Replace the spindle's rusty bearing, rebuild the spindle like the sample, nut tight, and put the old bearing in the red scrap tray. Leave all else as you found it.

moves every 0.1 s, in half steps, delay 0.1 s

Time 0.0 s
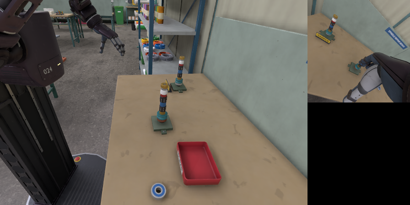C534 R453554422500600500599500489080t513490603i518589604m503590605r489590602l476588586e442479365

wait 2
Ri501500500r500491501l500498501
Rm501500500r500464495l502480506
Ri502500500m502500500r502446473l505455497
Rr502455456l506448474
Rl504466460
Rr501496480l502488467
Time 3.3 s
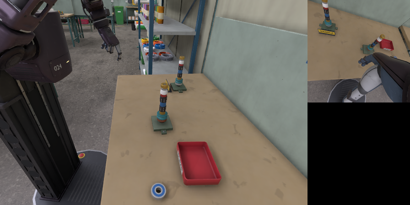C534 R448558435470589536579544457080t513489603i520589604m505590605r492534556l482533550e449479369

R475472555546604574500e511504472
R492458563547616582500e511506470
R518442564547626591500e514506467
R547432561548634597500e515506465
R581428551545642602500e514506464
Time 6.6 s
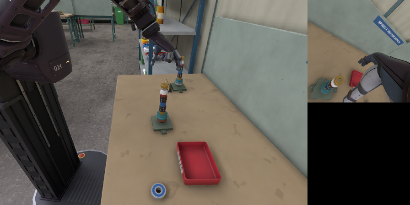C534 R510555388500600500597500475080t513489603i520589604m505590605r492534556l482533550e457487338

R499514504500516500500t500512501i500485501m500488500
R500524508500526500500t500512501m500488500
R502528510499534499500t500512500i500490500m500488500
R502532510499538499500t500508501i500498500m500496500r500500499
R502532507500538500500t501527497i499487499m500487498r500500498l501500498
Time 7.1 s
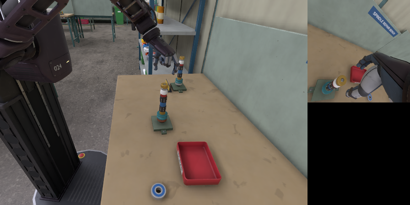C534 R510560389500600500590500456057t513504605i520573605m505575605r492534556l482533550e459489343

R502532507500536500500t500510500i500496500m500496500r500500499l501500499
R502532507500536500500t502526494i499486499m500486498r500500498l500500498
R500530508499536499500t499488500i501505500m500503501r500500501l500500501e519534533
R499530507500538500500e516532533
R499528504500538500500t499482502e509522541
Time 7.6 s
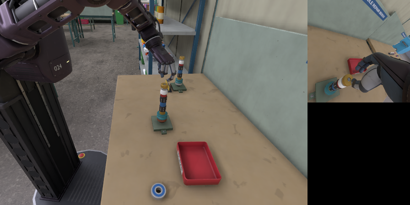C534 R511568391500600500571500430032t513521603i519565605m505566605r492534554l482533549e463495353

R500526503500538500500e502510545
R497524503500536500500e500508548
R497522503500536500500m500501500e498510544
R497518500499532499500e498510538
R497514500500524500500e497508530
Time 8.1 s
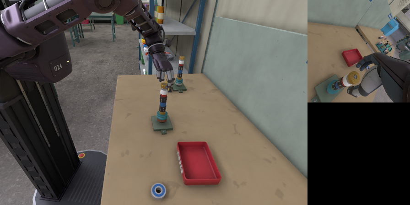C534 R511575391500600500545500411050t513508604i520571605m505571605r492534555l482533550e464499363

R497508500500512500500
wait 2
R499498501500500500500
hold
R499500501
Rt500505500i500495500m500495500
R499500499
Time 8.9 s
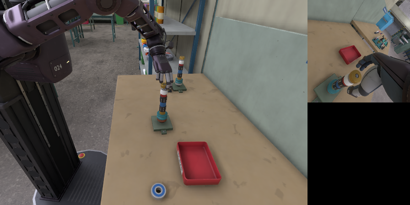C534 R511576391500600500538500407051t513508605i520571605m505571605r492534555l482533550e464500367

Rt500505500i500495500m500495500
Rt500504500i500495500m500495500
Rt500504500i500495500m500495500
Rt500504500i500495500m500495500
R499500501t500504500i500496500m500495500
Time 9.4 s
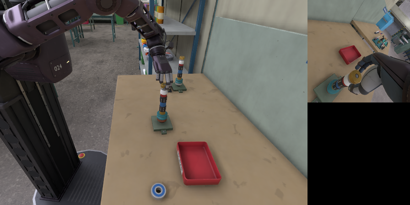C534 R511576391500600500538500407037t513514605i520563605m505564605r492534555l482533550e464500367

Rt500504500i500496500m500495500
Rt500504500i500496500m500495500
Rt500504500i500496500m500495500
Rt500505500i500496500m500495500
Rt500501500i499500500m500499500
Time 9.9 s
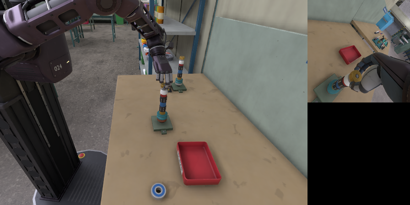C534 R511576391500600500538500407025t513519605i520557605m505556606r492534555l482533550e464500367

Rt501513496i499494498m500494497r500500499l500500499
Rt502525491i498489496m500489494r500500497l500500498
Rt503532487i498484495m499485493l501500498
R499498501500488500500t503530488l501500498
R499498501500474500500t503530487i498484495m499484493r500500498l501501498e504496474
R499498499500462500500r500500498e510502456
